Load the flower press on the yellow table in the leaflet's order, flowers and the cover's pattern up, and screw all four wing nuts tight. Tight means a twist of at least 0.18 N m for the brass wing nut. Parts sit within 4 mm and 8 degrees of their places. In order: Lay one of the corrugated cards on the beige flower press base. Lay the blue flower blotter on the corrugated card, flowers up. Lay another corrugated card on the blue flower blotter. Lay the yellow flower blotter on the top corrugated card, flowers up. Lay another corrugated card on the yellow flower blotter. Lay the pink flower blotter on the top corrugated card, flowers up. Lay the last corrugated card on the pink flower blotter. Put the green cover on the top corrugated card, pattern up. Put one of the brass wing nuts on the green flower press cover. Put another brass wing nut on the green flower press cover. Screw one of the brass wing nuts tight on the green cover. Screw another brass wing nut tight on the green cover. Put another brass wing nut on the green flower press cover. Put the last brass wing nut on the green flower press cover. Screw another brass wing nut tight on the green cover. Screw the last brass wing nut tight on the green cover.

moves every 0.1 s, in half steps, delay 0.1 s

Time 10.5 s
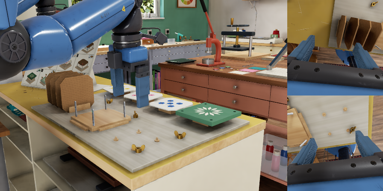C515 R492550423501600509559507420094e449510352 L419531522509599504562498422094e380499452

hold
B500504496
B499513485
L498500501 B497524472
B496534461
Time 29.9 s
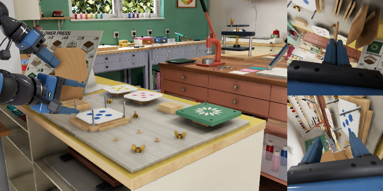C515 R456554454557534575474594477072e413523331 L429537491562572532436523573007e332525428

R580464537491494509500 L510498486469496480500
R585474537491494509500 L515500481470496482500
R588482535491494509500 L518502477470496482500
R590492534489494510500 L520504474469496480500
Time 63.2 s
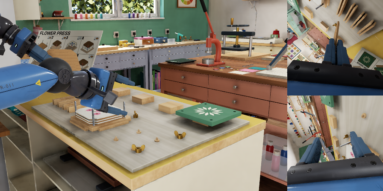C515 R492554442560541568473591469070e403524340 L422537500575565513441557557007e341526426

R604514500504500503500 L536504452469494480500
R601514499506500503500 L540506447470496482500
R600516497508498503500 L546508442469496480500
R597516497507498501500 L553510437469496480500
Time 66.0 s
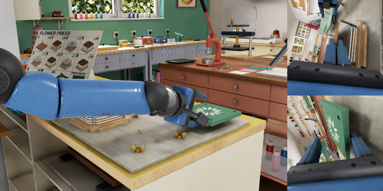C515 R539566450558537572471593476070e438523369 L456562459598517488481597484007e332525432

hold
R500500500500498500476 L500500500500500500523
R500498500500498500460
R500498500500500500460
R500498500500500500460
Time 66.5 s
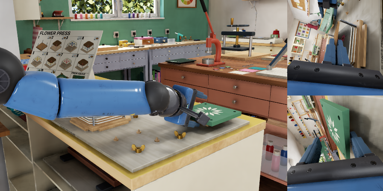C515 R539566450558537573471593476070e438523369 L456562459598517488481597484007e332525431

R500498500500500500467
hold
hold
R498500501500500500478
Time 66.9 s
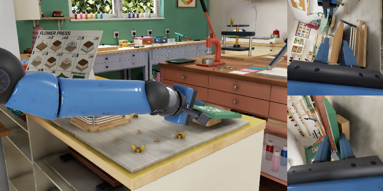C515 R539566450558537573471593476022e438523369 L456562459598517488481597484030e332525431

R498498501
R500498500 L497500499
R497502499 L488500490
R497502499 L476500481
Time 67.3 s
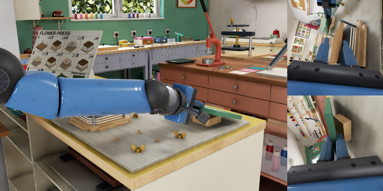C515 R540565450558536573472593477012e438523369 L456562459598517488481597484030e332525431

R497502499 L461498468
R497500499 L450496465498498501503
L451494485488492504500
R499498498 L461490511479484507500
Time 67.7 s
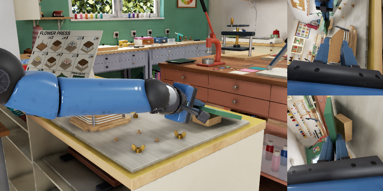C515 R540564450559536573472593477012e438523369 L448562453598518489480597483030e323522428

R499486498 L476488535475480508500
R496474497 L489486548473480509500
R483462498499502498500 L497486556473478509500
R463458499498506496500 L501488558473478509500
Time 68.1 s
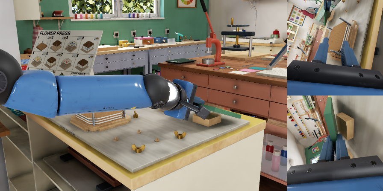C515 R539562450558537573471593476011e437524368 L442560460597523498478590463033e319520423

R437464497495510496500 L503488557472478508500
R417472496495510494500 L505490556471478509500
R405480495494512492500 L506494555472478510500
R402484494493512490500 L510498554473478509500
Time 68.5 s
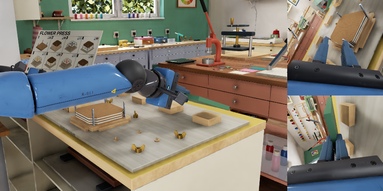C515 R526555449563539567472592474011e425526363 L443557472595530508480579442033e323522422

R403486496494510492500 L515500551473478509500
R402488497494510492500 L520502548472478510500
R401490500497510490500 L521506545472478510500
R401492504502506490500 L523508544472478510500
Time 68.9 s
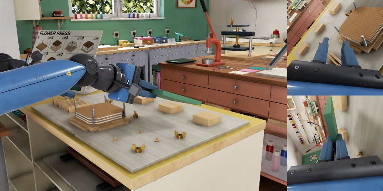C515 R504551448571538559475592470011e412527351 L446557484590540516486563424033e330524426

R400492511505502488500 L527510542472476510500
R399496519509498486500 L529512539473476509500
R400500525516492487500 L529512539473478509500
R403506530522486486500 L527512540472478510500
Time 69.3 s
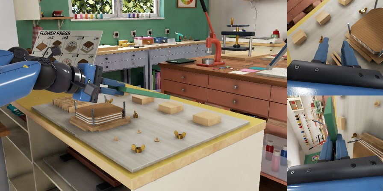C515 R482549450576530557482595474011e411526341 L452559493583551522496545411033e339526433

R413518527524482485500 L527510538472478510500
R423528522524480485500 L527510538472478512500
R436536515523478488500 L526506536473480509500
R449538511520480492500 L526504536473480509500
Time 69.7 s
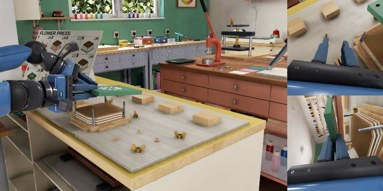C515 R461553456569508572497600492011e415525338 L459562503574563523510523403033e353527443

R471532506513488495500 L523502535473478509500
R490522503 L520500535473478509500
R501510502500498500500 L515500528480484508500
L512500519485490506500
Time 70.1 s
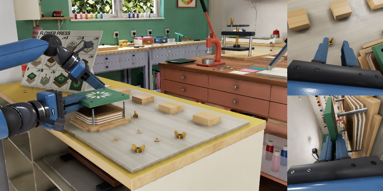C515 R456559457564500577500600501011e416525340 L464563510567571521524506403033e361526449

L506500508493494504500
L501498502
hold
hold
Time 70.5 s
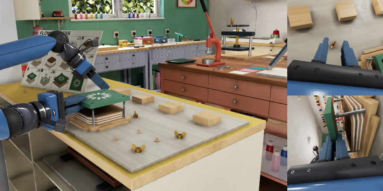C515 R456560457563500577500600500011e416525340 L465563512564575519529500404033e365525453

R501502497501502497500
R504504498
R502506499502502499500
R500506500
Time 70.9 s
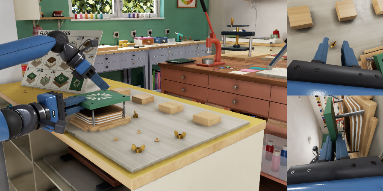C515 R456560457564499577501600500011e416526340 L465563512564575519528500404033e365525453

R500506500
R500504500
R500502500500500500500
hold
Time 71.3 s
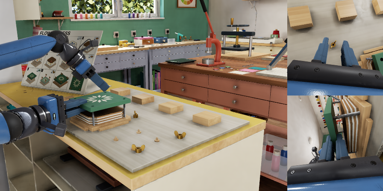C515 R456562457565499576501600501011e416526341 L465563512564575519528500404033e365525453

hold
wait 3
R497496499
hold
R500498500
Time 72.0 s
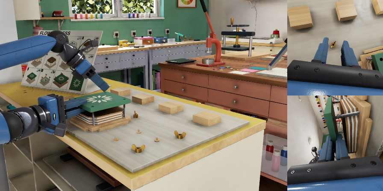C515 R456562457565500576500600500011e416526341 L465563512564575519528500404033e365525453

hold
hold
R500500500
R500504500
R500506500497500504500
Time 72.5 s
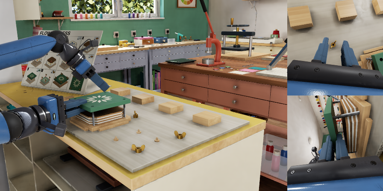C515 R456562457564500576500600500011e416526341 L465563512564575519528500404033e365525453

R500506500493500508500
R500504500493500508500
R499502498495500507514
R499500498496500505507
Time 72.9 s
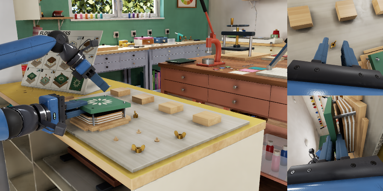C515 R456563457564506576495600496011e416526340 L465563512564575519528500404033e365525453

hold
hold
hold
hold
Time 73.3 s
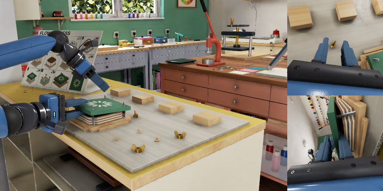C515 R456563457564508576494600494025e416525339 L465563512564575519528500404033e365525453

hold
hold
R499500498
R490498489
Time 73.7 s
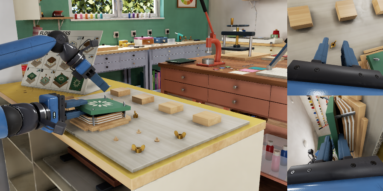C515 R456563457564508576494600494019e416525339 L465563512564575519528500404033e365525453

R479496477
R469494462
R464492449497500499523 L499498498
R481490447486500498500
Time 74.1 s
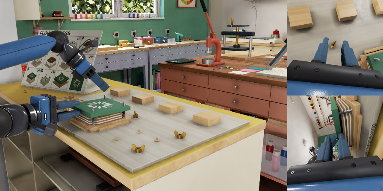C515 R451563451564509576493600494018e417524335 L465563512564575519528500404033e365525453

R505486453475500500500
R525486466467500501500
R541486479464500501500
R550486483463500499500
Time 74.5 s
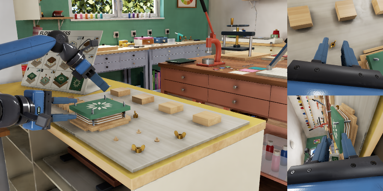C515 R453560441564525573493596474039e418521324 L465563512564575519528500404033e365525452

R557490484463500499500
R563492483464500501500
R569492482464500501500
R573494480463500499500
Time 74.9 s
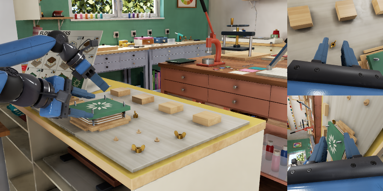C515 R467558438564543563493586449042e408521324 L465563512564575519528500404033e365525452

R576496481463498499500
R580496481464498501500
R581498478464500501500
R583498477462500500500
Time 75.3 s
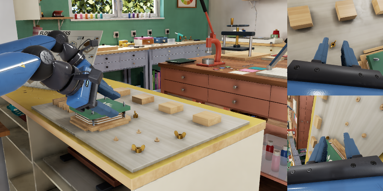C515 R486557432563561548493566425042e404524338 L465563512564575519528500404033e365525452

R586500478462500500500
R586502480463500499500
R587506482464500501500
R589514485466500500500
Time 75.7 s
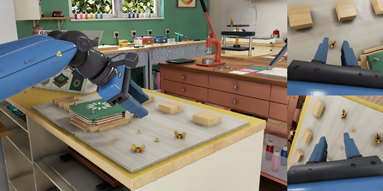C515 R506558428563572530494543410042e414527354 L465563512564575519528500404033e365525452

R586522491470500500500
R567524499478502500500
R544520502481496499500
R520512503466466491500
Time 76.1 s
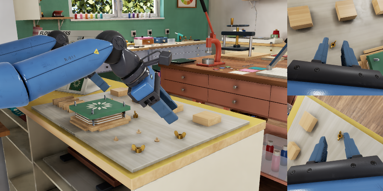C515 R521563427563576517495525403042e425526364 L465563512564575519528500404033e365525452

R504502500450440486500
R497498499463454490500
R497500499487484496500
hold
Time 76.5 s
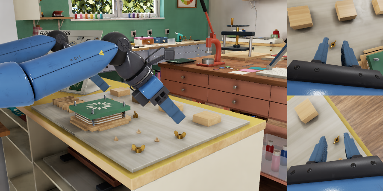C515 R521563427563576516525500403042e425526364 L465563512564575519528500404033e365525452

R500500500500500500500
hold
R500500500
L500500500
R503506501500502500500 L503508501
